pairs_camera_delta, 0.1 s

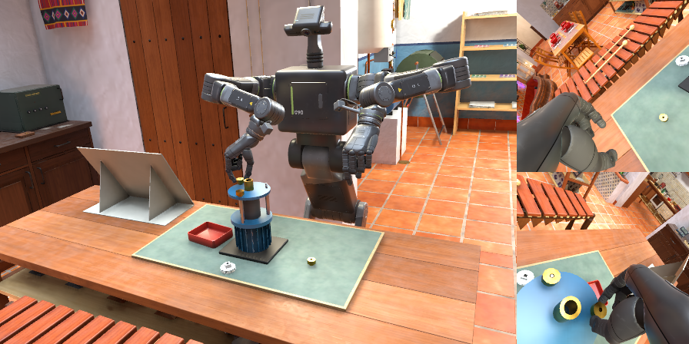R -56 19 1302, 7 94 34, -99 9 -5, 9, tips 16 30 124, 15 64 125, 6 44 70, -9 41 62, -21 39 56. L 254 13 1127, 7 94 34, 60 -31 74, 21, tips 14 -22 124, 15 -73 126, 6 -43 73, -10 -41 66, -21 -39 59. Base. Camera 1519, -7 -94 -33

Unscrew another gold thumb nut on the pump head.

R: position x=-1 y=+0 z=+0 rotation rx=-2.2 ry=-27.6 rz=-10.0 grip=-9 thumb thumb_x=-1 thumb_y=+6 thumb_z=-2 index index_x=+1 index_y=-7 index_z=-2 middle middle_x=+0 middle_y=+0 middle_z=-3 ring ring_x=-1 ring_y=+0 ring_z=-2 little little_x=+0 little_y=+1 little_z=-2 | L: position x=+0 y=+0 z=+0 grip=-1 thumb thumb_x=+0 thumb_y=+0 thumb_z=+0 index index_x=+0 index_y=+1 index_z=+0 middle middle_x=+0 middle_y=+0 middle_z=+0 ring ring_x=+0 ring_y=+0 ring_z=+0 little little_x=+0 little_y=+0 little_z=+0 | base forward=+0 left=+0 turn_left=+0.0
